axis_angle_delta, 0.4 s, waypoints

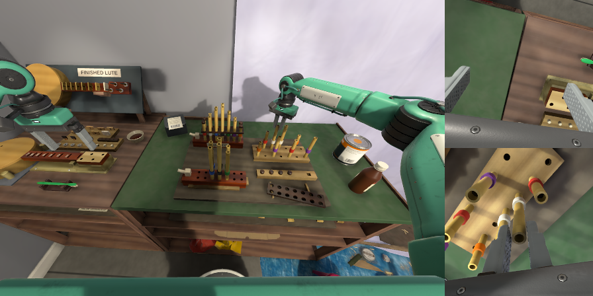R 741 -277 1082, 1 -1 -100, 68 73 0, 19. L 481 467 1201, 0 0 -100, 0 100 0, 110. Base. Camera 138 1 1523, 72 0 -70, -1 -100 0

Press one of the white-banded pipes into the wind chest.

right position: 0.1 0.0 0.5; rotation: 0.52 -0.69 0.50 0.1; gripper: 0.0
left position: 0.0 0.0 0.0; rotation: 0.70 -0.71 -0.02 0.1
base: 0.0 0.0 0.0
